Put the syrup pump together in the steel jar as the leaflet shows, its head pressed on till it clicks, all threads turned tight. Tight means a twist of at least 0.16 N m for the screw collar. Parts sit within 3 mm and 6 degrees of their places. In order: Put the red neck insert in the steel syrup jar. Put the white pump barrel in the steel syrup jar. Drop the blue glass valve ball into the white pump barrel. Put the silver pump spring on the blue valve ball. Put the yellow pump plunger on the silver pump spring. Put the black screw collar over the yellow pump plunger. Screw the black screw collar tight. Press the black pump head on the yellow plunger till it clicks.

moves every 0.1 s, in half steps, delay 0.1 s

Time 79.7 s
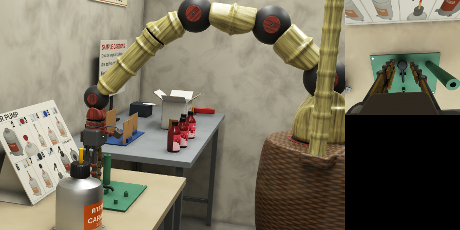C510 R440624625500600500522500598047e516485611

hold
hold
hold
hold
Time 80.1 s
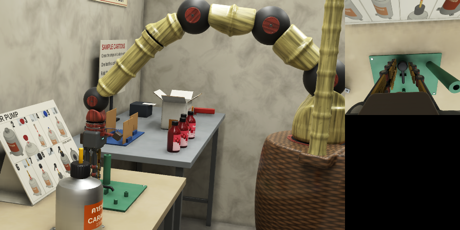C510 R440624625500600500522500598033e516486611

hold
hold
hold
R502476500500500500490
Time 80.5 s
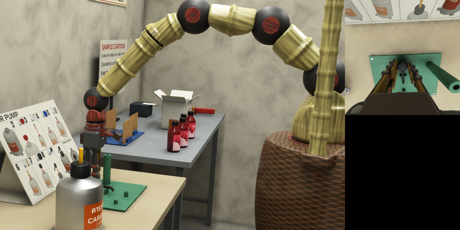C510 R440624625500600500522500598030e516486611

R503448495
R503422479
R506414457
R505412439
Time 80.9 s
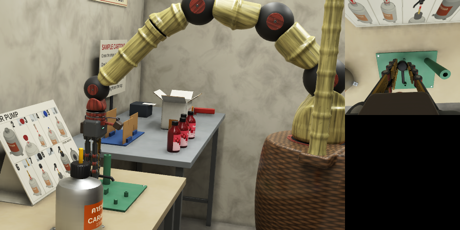C510 R440610620499600500522500598030e520475608

R506416426
R506424420
R505428416
R507430414
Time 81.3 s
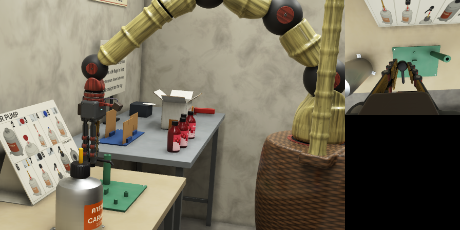C510 R441593604500600501522499598030e526464599

R506432412
R508434411
R508438409
R507440407
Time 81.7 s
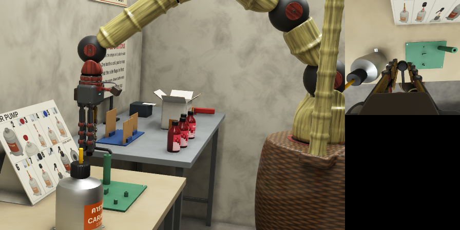C510 R442579584500600501522499598030e531457589

R507444405
R506444403
R508448403
R510456402
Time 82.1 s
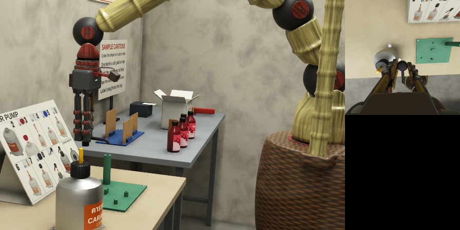C510 R442568564500600501522499598030e535453580

R509466407
R506486428
R505504453
R503510479
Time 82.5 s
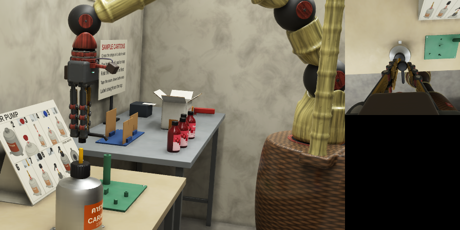C510 R443563549500600501522499598030e536452574

hold
hold
hold
R504506501
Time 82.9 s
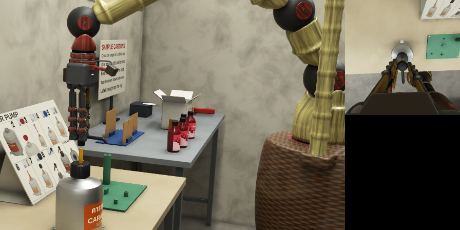C510 R443564547500600500522500598030e535453572

R504514499
R504518499
R504516501
R504514501
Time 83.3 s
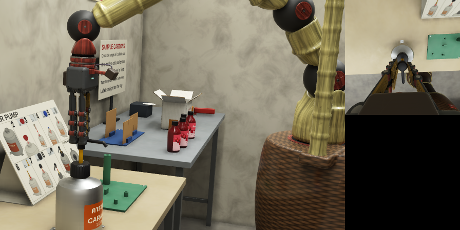C510 R443567547500600500522500598030e535454572

R504514501
R504518501
R505522503
hold
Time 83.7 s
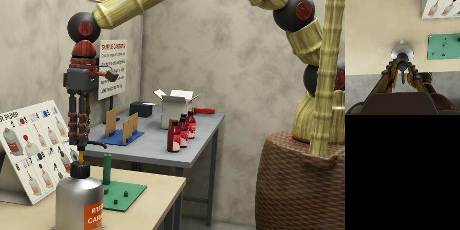C510 R443568547500600500522500598030e534455572

R507514502
hold
hold
R507508502
R507502502500502500512
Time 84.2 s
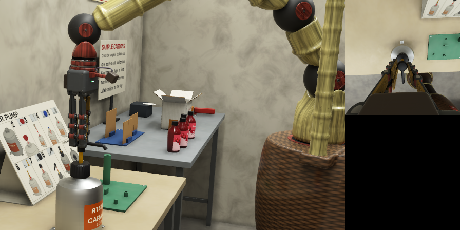C510 R443569547499600500522500598030e534455572

hold
R504500501
hold
hold
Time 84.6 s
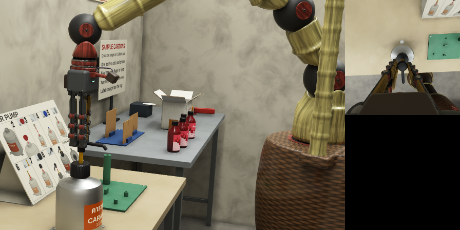C510 R444569547499600500523500597035e535455572

hold
hold
R502490501
R502482501
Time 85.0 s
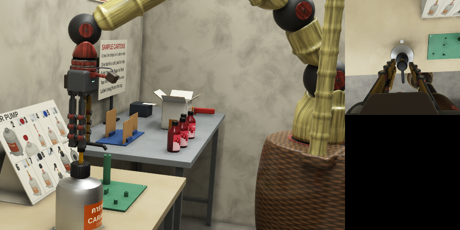C510 R444568547500600500523500597042e535454572

R502476500
R502480500
R502488500
hold
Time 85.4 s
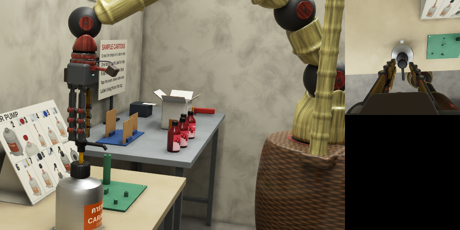C510 R443564547499600500523500597042e536453572

hold
R502500500500500500460
R502500500500500500460
R504500501500500500460
R504500501
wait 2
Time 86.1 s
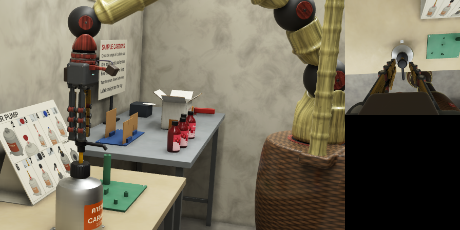C510 R444564547500600500523500597042e536453572

hold
R502500501500500500461
hold
hold
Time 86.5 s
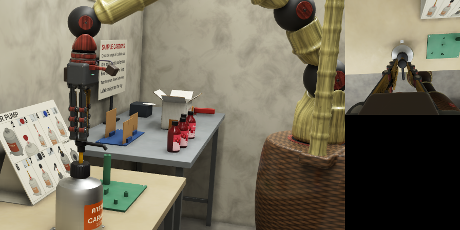C510 R443564547500600500523500597024e536453572

hold
hold
hold
R502506500
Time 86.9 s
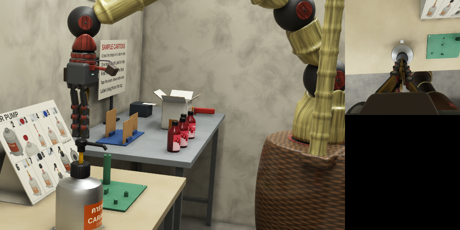C510 R443564547500600500523500597000e536453572

R502514500
R504518501
R504516501
R507522502
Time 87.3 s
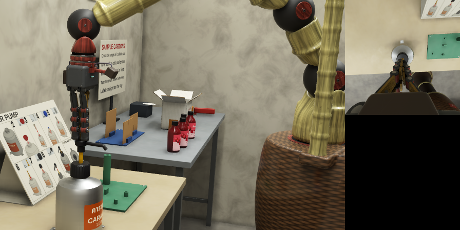C510 R443566547500600500523500597000e535454572

R507528502
R507532502
R509536502
R511540501
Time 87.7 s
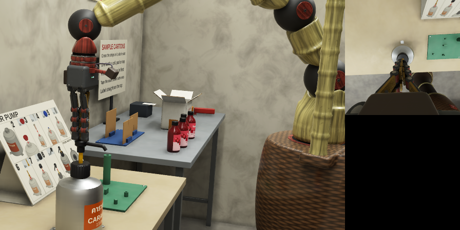C510 R443566547499600500523500597000e535454572

R511542503
hold
hold
hold
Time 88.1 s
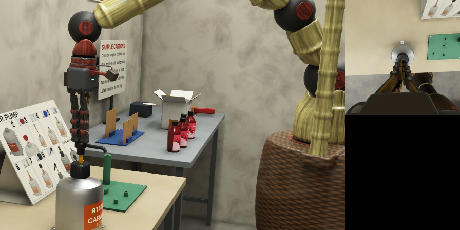C510 R443567547499600500523501597000e535455572

R511514501
R511492501501500498540
R509466502500500498540
R507442502500500500540
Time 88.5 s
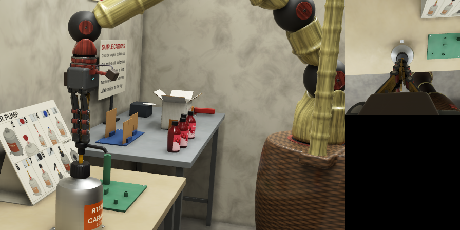C510 R444566547500600500523500597000e535454572

R516432500500500500540
R526442495500498500540
R530452494500500500540
R530466494500500500540
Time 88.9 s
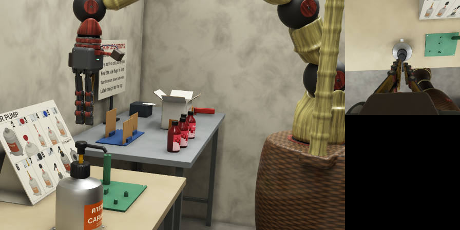C510 R448552546499600500522500597017e542446573

R520482497500500500540
R510494499500500498540
R504502499500500498540
R502502500500500500540
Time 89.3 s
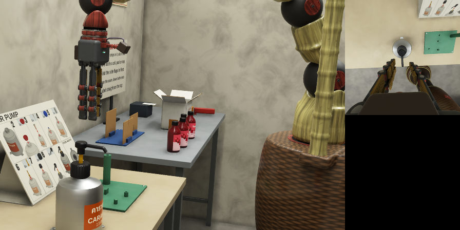C510 R450550546500600500522500597048e544444573

R502500501500500500540
R504498501500500500540
R502500501500500500540
R502500500500500500540
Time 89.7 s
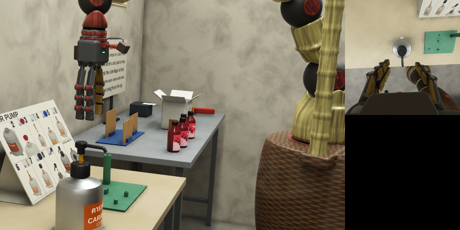C510 R450550546500600500522500597084e544444573

R502500500500500500540
R504500501500500502535
R504500501
R504500501500500500500
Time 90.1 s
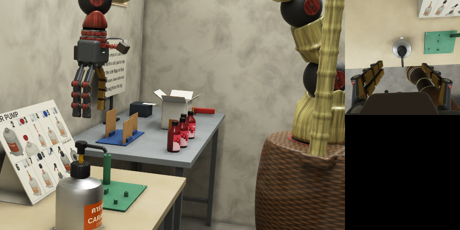C510 R450550546499600500522500597123e544444573

hold
hold
hold
hold
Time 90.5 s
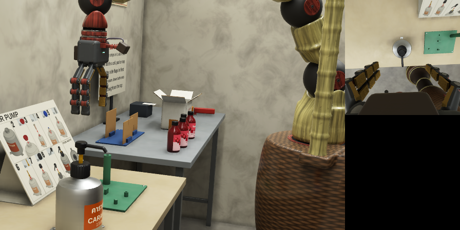C510 R450550546500600500522500597132e544444573

hold
hold
hold
hold
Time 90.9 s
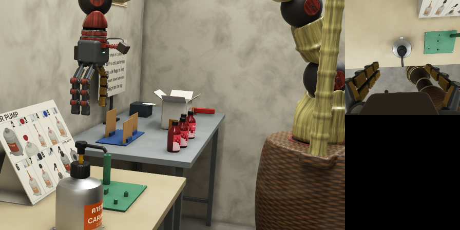C510 R450550546500600500522500597132e544444573

hold
hold
hold
hold
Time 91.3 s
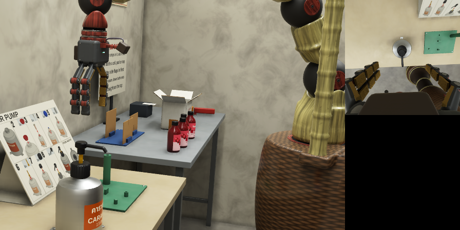C510 R450550546500600500522500597132e544444573

done
